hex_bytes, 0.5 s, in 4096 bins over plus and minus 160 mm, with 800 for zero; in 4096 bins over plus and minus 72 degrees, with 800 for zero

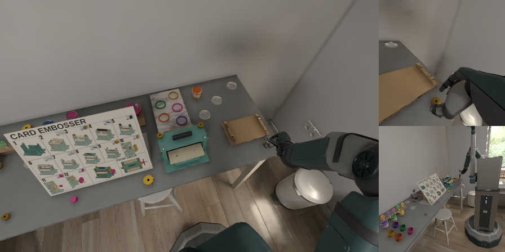R 363 725 367, -26 92 31, 76 0 65, 22, tips 15 21 124, 15 73 125, 6 43 74. Base. Head 64 58. Camera 1618, 0 85 53, 100 0 0

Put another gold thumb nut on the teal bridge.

7968008F6800800800C5A800800800800800800800800800800800800800800
